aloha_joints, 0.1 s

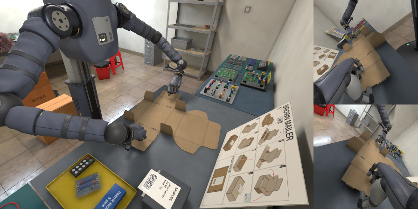R joints 15 58 -40 96 101 -57 -78, 400 -251 17, 1 13 -99, 9 99 13, 32, tips 17 14 108, 16 77 107, 6 44 74, -10 40 66, -21 39 60. L joints 42 55 -70 87 113 -55 -87, 440 220 17, 0 -13 -99, 8 99 -13, 32, tips 17 -14 108, 16 -77 107, 6 -44 74, -10 -40 67, -21 -39 60. Torso joints 767. Base. Camera 630 -656 557, -26 77 -58, 94 35 5
[0.736, 0.958, -1.228, 1.516, 1.969, -0.964, -1.513, 0.33, 0.017, -0.014, 0.108, 0.016, -0.077, 0.107, 0.006, -0.044, 0.074, -0.010, -0.040, 0.067, -0.021, -0.039, 0.060, 0.255, 1.014, -0.694, 1.684, 1.761, -0.993, -1.365, 0.33, 0.017, 0.014, 0.108, 0.016, 0.077, 0.107, 0.006, 0.044, 0.074, -0.010, 0.040, 0.066, -0.021, 0.039, 0.060, 0.767, 0.000, 0.000, 0.000]

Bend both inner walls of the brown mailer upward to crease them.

[0.777, 0.966, -1.233, 1.595, 1.958, -0.966, -1.423, 0.18, 0.015, -0.018, 0.106, 0.016, -0.077, 0.107, 0.006, -0.044, 0.074, -0.010, -0.040, 0.067, -0.021, -0.039, 0.060, 0.287, 1.021, -0.692, 1.760, 1.749, -1.001, -1.273, 0.18, 0.015, 0.017, 0.106, 0.016, 0.077, 0.107, 0.006, 0.044, 0.075, -0.010, 0.040, 0.066, -0.021, 0.039, 0.060, 0.766, 0.000, 0.000, 0.000]
